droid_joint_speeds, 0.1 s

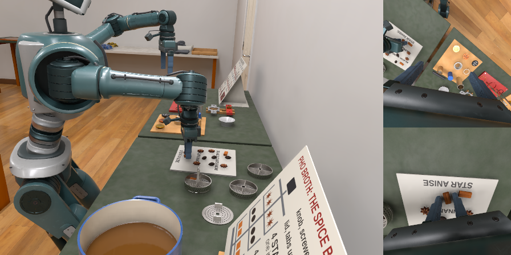R joints 88 16 -112 90 -93 68 -96, 444 -35 23, 0 0 -100, 16 99 0, 27. L joints 122 52 -103 105 112 -97 52, 424 240 310, 0 0 -100, 0 100 0, 110. Torso joints 391. Base. Camera 100 -1020 531, 32 88 -36, 95 -32 4

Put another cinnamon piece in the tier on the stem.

[0.01, -0.07, -0.02, -0.06, 0.01, 0.07, 0.01, 0.91, 0.00, 0.00, 0.00, 0.00, 0.00, 0.00, 0.00, 0.00, 0.000, 0.000, 0.000, 0.00]
